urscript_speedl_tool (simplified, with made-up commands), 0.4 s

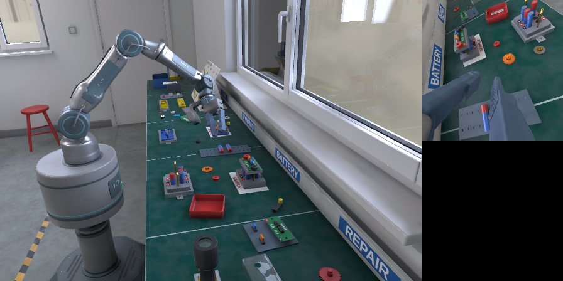R -6 511 1284, 16 74 -65, -83 46 32, 24. Base. Camera 629, -2 39 92, 100 5 0

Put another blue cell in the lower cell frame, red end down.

speedl(in_tool([-0.121, -0.030, -0.057, -0.11, 0.12, -1.14]), a=5)
rq_move(187)
set_base([0.000, 0.000, 0.000])
